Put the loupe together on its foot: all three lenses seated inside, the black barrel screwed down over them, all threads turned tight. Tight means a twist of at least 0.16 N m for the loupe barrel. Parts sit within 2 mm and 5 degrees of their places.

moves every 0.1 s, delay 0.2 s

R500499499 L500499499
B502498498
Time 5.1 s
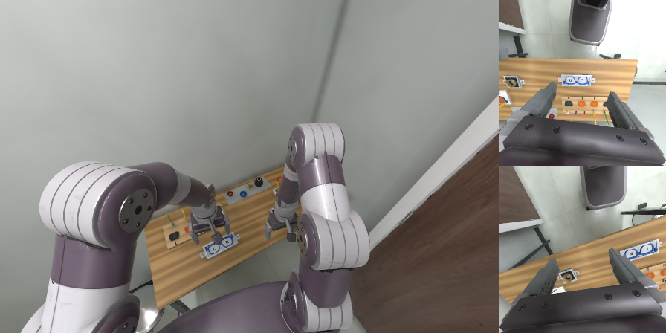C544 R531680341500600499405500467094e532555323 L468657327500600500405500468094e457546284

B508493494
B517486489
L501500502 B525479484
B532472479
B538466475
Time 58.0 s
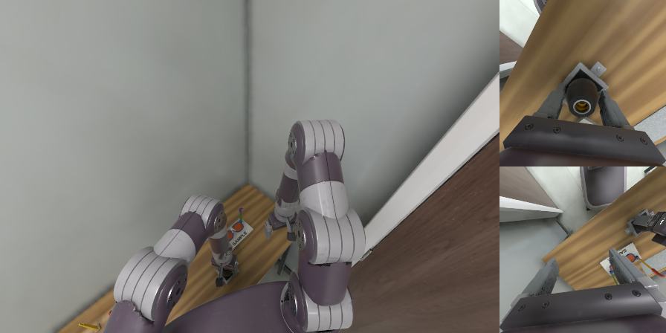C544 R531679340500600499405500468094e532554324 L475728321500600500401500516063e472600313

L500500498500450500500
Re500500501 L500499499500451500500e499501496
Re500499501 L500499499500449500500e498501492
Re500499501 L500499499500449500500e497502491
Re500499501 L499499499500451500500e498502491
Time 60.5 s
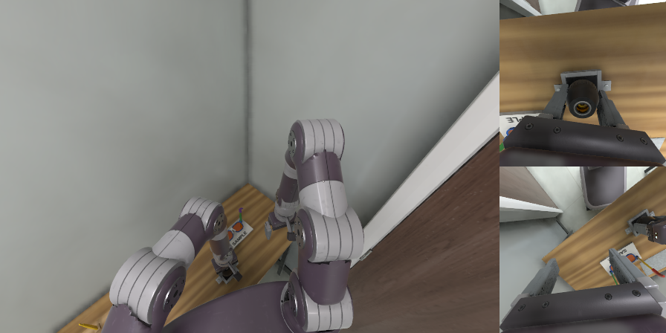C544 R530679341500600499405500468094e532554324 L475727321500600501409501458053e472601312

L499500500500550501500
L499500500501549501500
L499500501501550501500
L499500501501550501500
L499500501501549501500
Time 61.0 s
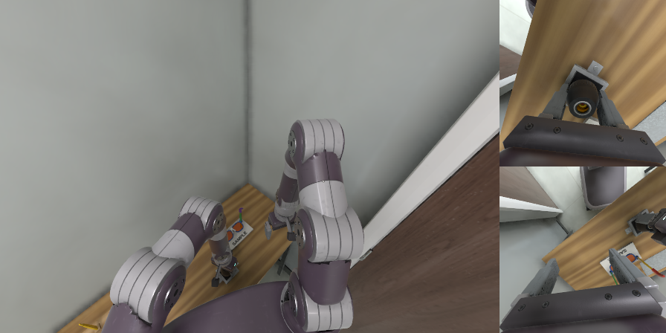C544 R531679341500600499405500468094e532554325 L475728321501600500419501558053e471601312

L499500501501549501500
L499500502501549501500
L499500502501549501500
L499500502501550501500
L499500502501548501500
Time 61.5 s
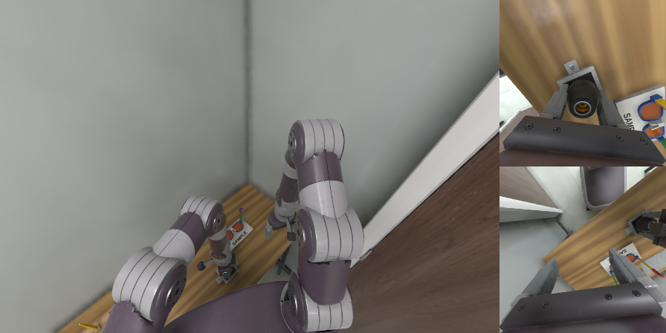C544 R531679341500600499405500468094e532554325 L475728321501600499490501600053e471601313

L500500502501541501500
L500500501501533501500
L500500501502521500500
L500500501502512500511
L499500501501504500500
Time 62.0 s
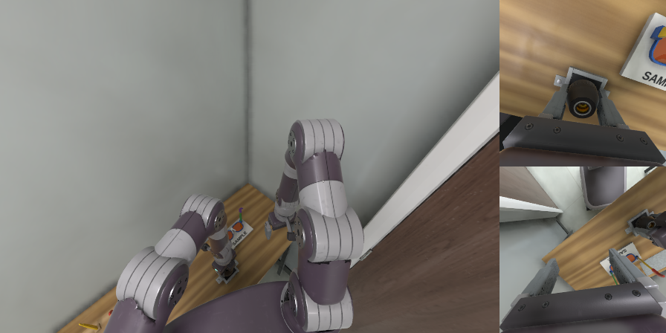C544 R531679341500600499405500468094e532554324 L475728321500600499562501578053e472601314

L499499500500497500500
L500499500500484500500
L500499499501471500500
L499499498501460500500
L499499498500453499500
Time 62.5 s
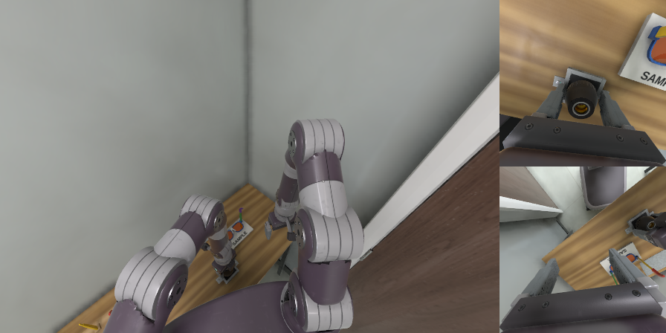C544 R531679340500600499405500468094e532554324 L475728322500600499555500584064e472601313

L499500498500450499500
L499500498500449499500
L500499498500449499500
L500499498500450499500
L500499498500450499500
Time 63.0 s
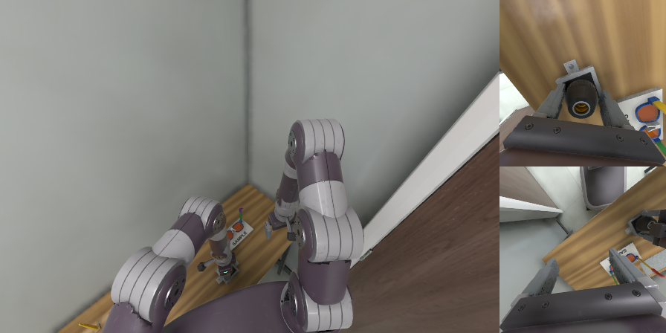C544 R531679340500600499405500468094e532554324 L475728321501600500459500591064e471601312

L500499498500449499500
L500499498500449499500
L500500498500450499500
L500500498500449500500
L500499498500450500500
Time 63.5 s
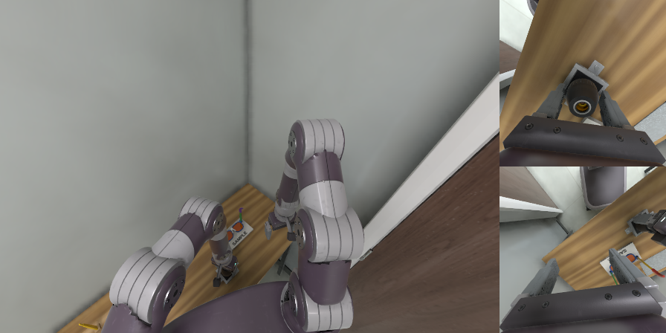C544 R531679340500600499405500468094e532554324 L475728321501600501404500527064e471601312

L500499499500450499500
L500499498500450499500
L500499498500450499500
L500499499500450499500
Re500500501 L499500499500449500500e498502494
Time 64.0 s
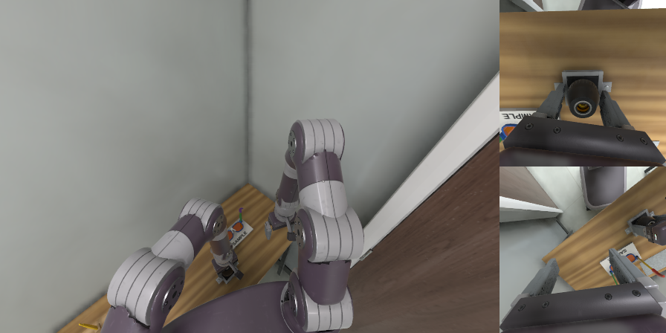C544 R531679340500600499405500468094e532554324 L476728321500600501423500436064e472601311

L499500499500451500500
L500499499501460500500
L500499499500471500484
L500499499500483500500
L499499499500493500500
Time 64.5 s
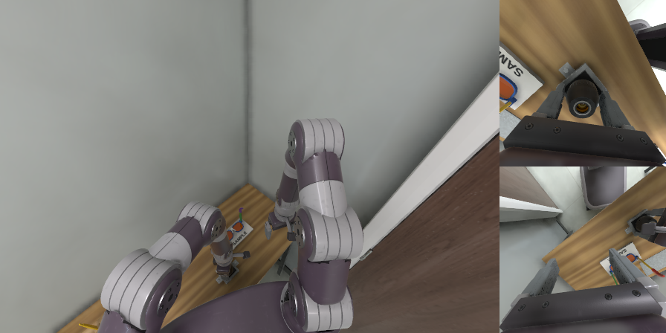C544 R531679341500600499405500468094e532553325 L476728322500600501497501400064e471601309

hold
hold
L499499499501500500494
hold
hold
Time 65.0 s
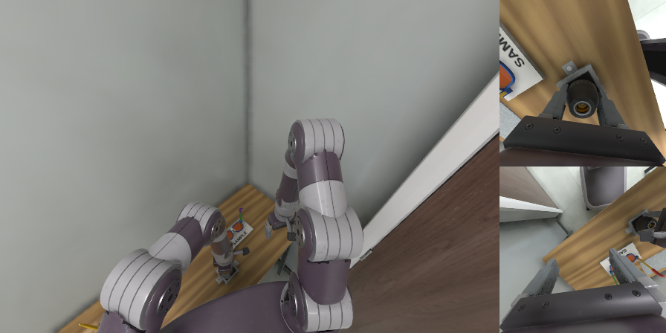C544 R531679340500600499405500468094e532553325 L476728321500600500508500400053e471601308

hold
L500500499500514500500
L500500499500529500500
L499500499500539500500
L499499499500546500500
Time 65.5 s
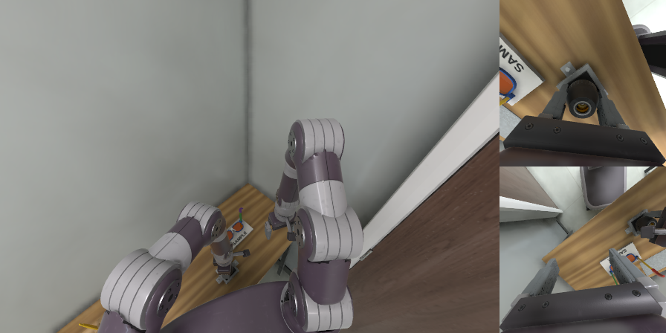C544 R531679341500600499405500468094e532554325 L476728322500600501493501400053e471601309

L499500499500550500500
L499500499500550500500
L498499499500550500500
L498499499500550501500
L498500499500550501500
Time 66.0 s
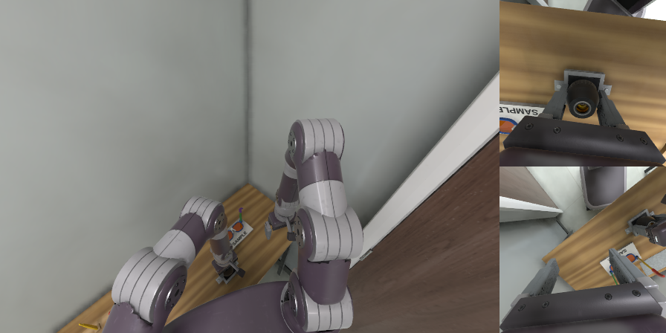C544 R531679341500600499405500468094e532554325 L476728321501600500418501443053e472601312

L498500499500550501500
L498500500500550501500
L498500500500550501500
L498500500500549501500
L498500500500550501500
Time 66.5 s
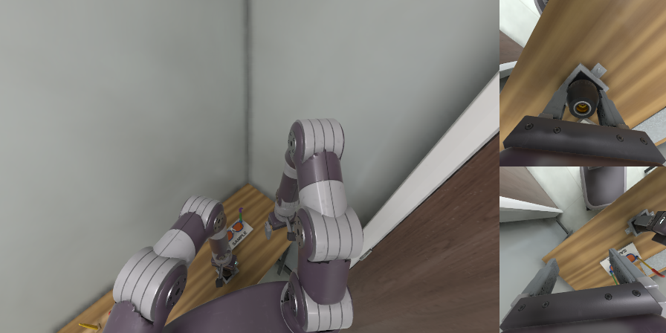C544 R531679341500600499405500468094e532554325 L475728321501600500410501543053e471601313

L498500500501550501500
L499500501501549502500
L499500501501550502500
L499500501501548501500
L499500501500542501500
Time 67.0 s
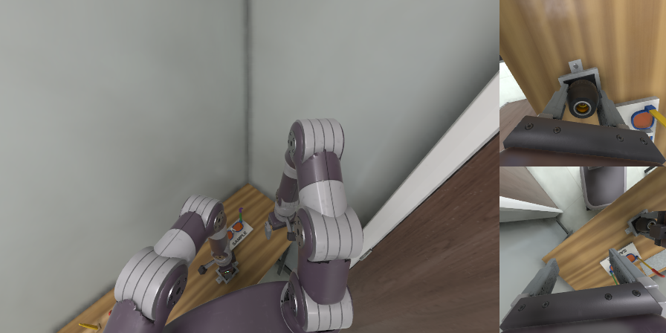C544 R531679341500600499405500468094e532554325 L475728321500600499473501596053e471601314

L499500501500534501500
L499500501501526501500
L499500501501518500500
L499499501501512500500
L499499501501508500500
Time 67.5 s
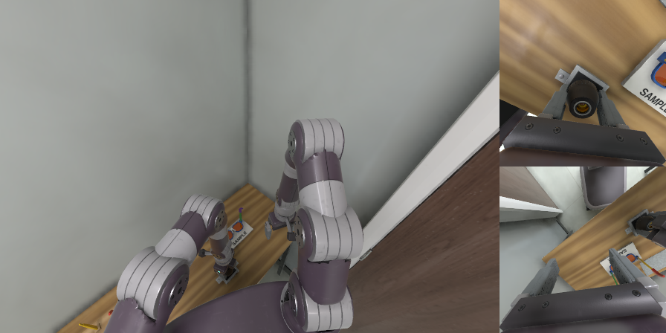C544 R530679341500600499405500468094e531554325 L475728321500600499538501593053e472601314

L499500501501505500500
L499499499500499500500
hold
hold
hold
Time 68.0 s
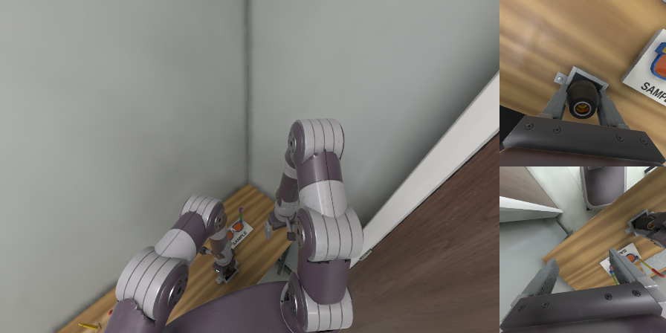C544 R531679341500600499405500468094e532554325 L475728321500600499545501590054e472601314

hold
L500499498500502500500
L500499499500504500500
L500499499500503500500
hold
hold
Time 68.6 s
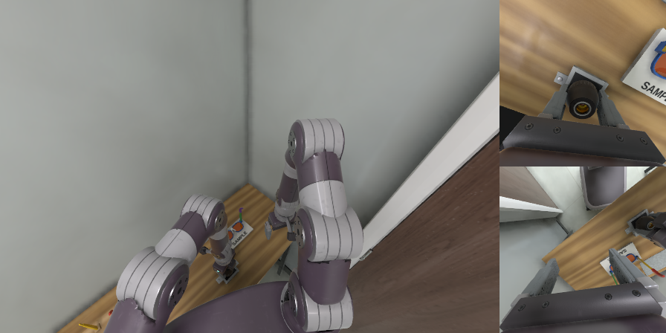C544 R531679340500600499405500468094e532553325 L475728321500600499546501589054e472601314

L500499499500503500512
hold
L499500498
hold
L499496498500501500514
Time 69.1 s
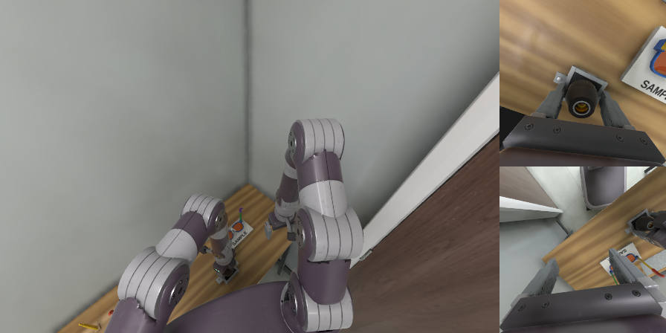C544 R531679340500600499405500468094e532554325 L475728321500600499548501588066e472601314

L499489498
L499480498
L499471499
L499470499
L499474498
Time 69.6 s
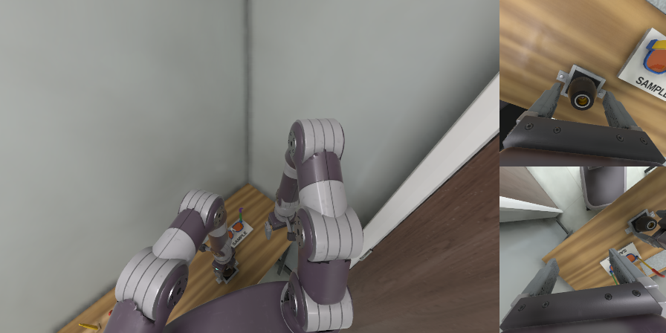C544 R531679340500600499405500468094e532554325 L475722321500600499549501587080e472596314

L499479497500499500500
L499482496
L499485496500500499500
L499488497
L499494498501500500500
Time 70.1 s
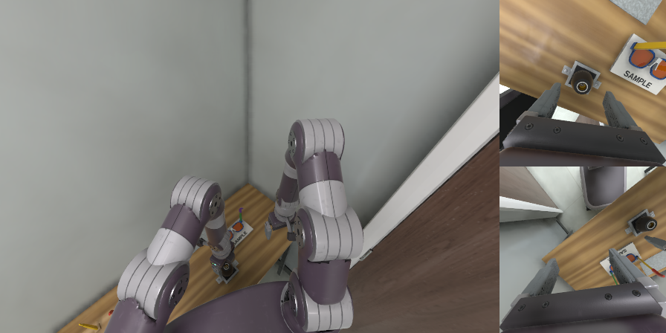C544 R531679340500600499405500468094e532554325 L475709321500600500548500588080e472583313

hold
L499500498500500500500
hold
hold
hold
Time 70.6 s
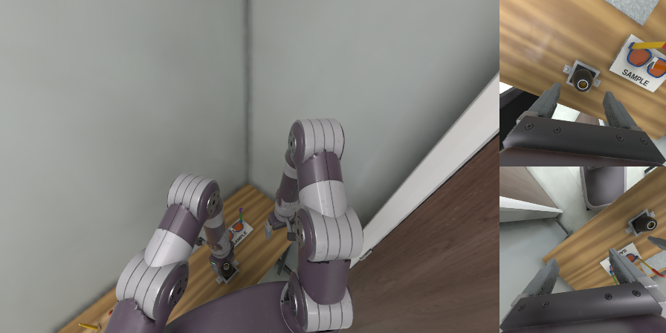C544 R531679340500600499405500468094e532554325 L475707321500600500548500588080e471580312

hold
hold
hold
hold
hold
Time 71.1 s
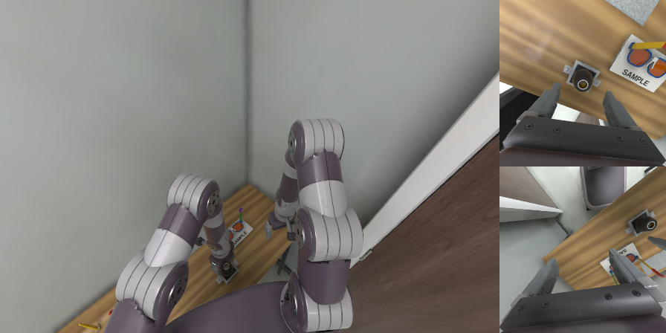C544 R531679340500600499405500468094e532554325 L475707321500600500548500588080e471580312

done
